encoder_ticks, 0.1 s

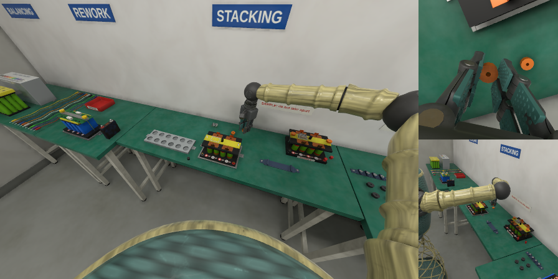R joints 104 32 69 93 -78 -76 -74, 802 -90 106, 0 0 -100, 74 67 0, 22. Torso joints 592. Camera 131 13 644, 70 12 -70, 17 -99 0
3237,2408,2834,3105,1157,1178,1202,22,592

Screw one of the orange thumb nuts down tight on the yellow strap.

3247,2422,2845,3155,1154,1170,1137,17,592
